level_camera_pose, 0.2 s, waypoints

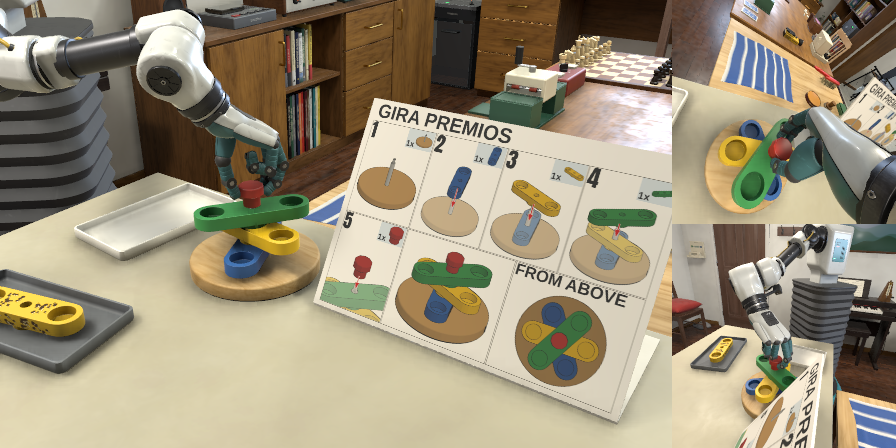R -128 409 946, -1 100 -1, 88 1 48, 31, tips 16 24 124, 24 70 126, 7 70 125, -10 40 61, -21 40 55. Base. Camera 544, 0 44 90, 100 0 0
R468602487499600499588501548031t500500500i500500500m500500500r500500500l500500500 B500500500

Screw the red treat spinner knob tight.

R468602487500600500599500512015t500520494i499491497m499490497r500500498l500500498
